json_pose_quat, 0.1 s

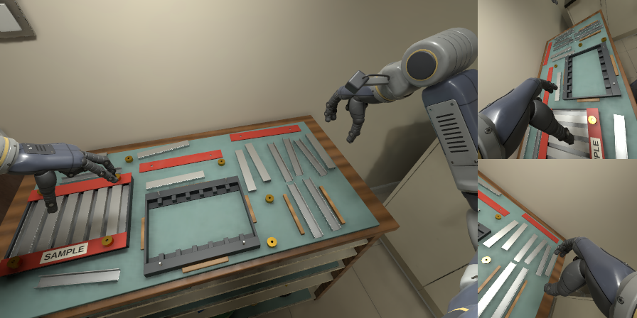R 537 -285 1107, -1 0 -100, 98 19 -1, 69, tips 15 4 124, 24 86 125, 6 90 125, -10 40 66, -21 39 60. L 422 291 1063, 0 0 -100, -61 79 0, 96, tips 15 12 123, 23 -106 124, 6 -106 125, -10 -40 66, -21 -39 60. Base. Camera 114 -6 1456, 69 -5 -72, -8 -100 0
{"right": {"position": [0.537, -0.285, 1.107], "rotation": [0.002, -0.638, -0.770, 0.002], "gripper": 0.069, "thumb": [0.015, 0.004, 0.124], "index": [0.024, 0.086, 0.125], "middle": [0.006, 0.090, 0.125], "ring": [-0.010, 0.040, 0.066], "little": [-0.021, 0.039, 0.060]}, "left": {"position": [0.422, 0.291, 1.063], "rotation": [0.001, 0.324, -0.946, -0.001], "gripper": 0.096, "thumb": [0.015, 0.012, 0.123], "index": [0.023, -0.106, 0.124], "middle": [0.006, -0.106, 0.125], "ring": [-0.010, -0.040, 0.066], "little": [-0.021, -0.039, 0.060]}, "base": [0.000, 0.000, 0.000]}

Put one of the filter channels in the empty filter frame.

{"right": {"position": [0.525, -0.281, 1.101], "rotation": [0.002, -0.529, -0.849, 0.003], "gripper": 0.047, "thumb": [0.015, 0.016, 0.124], "index": [0.024, 0.074, 0.125], "middle": [0.006, 0.078, 0.125], "ring": [-0.010, 0.041, 0.066]}, "left": {"ring": [-0.010, -0.040, 0.067], "little": [-0.022, -0.039, 0.060]}}
